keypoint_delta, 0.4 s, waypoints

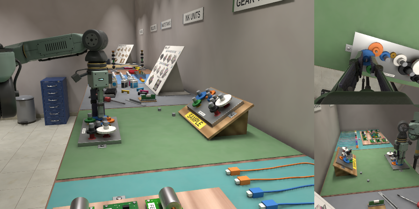R -203 234 867, 0 100 0, 46 0 -89, 20. Base. Camera 1102, 0 23 97, 100 0 0

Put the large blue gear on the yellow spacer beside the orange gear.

R502490501497500504501500496
